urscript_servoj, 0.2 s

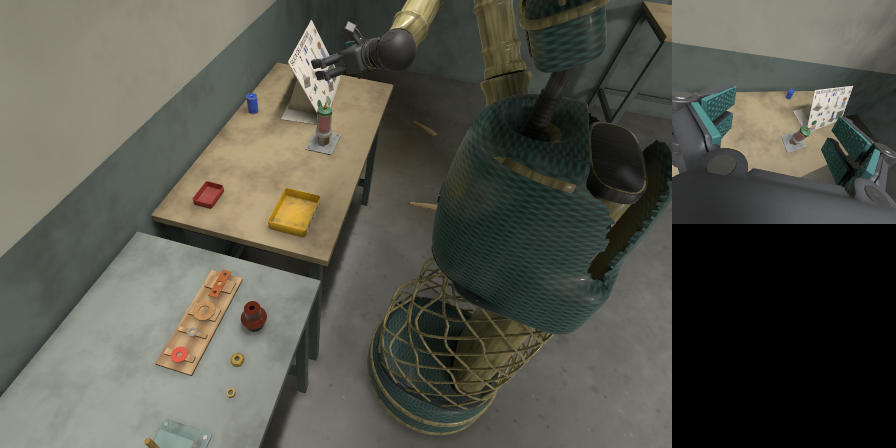R joints 150 28 69 132 82 97 113, 574 -72 511, 80 -39 -45, -40 -91 9, 112. Torso joints 633. Base. Camera 205 892 1014, 21 -63 -74, -93 -37 5
servoj([2.6247, 0.4803, 1.2004, 2.3046, 1.4275, 1.6874, 1.9670])
rq_move(0)
set_torso([0.633])
set_base([0.000, 0.000, 0.0000])

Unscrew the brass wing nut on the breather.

servoj([2.6062, 0.5084, 1.1845, 2.2880, 1.4622, 1.6883, 1.9877])
rq_move(61)
set_base([0.000, 0.000, -0.0002])
